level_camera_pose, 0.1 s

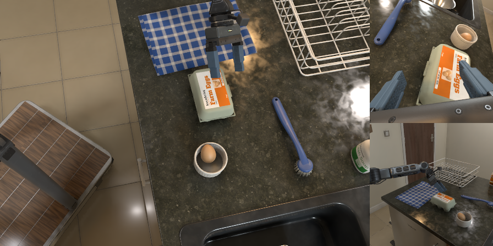R 175 904 533, 18 57 -80, -75 -45 -49, 94. Camera 995, 6 92 38, 100 -6 0
R544726383518557420425455451094

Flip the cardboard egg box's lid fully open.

R544727380518557420435446447094
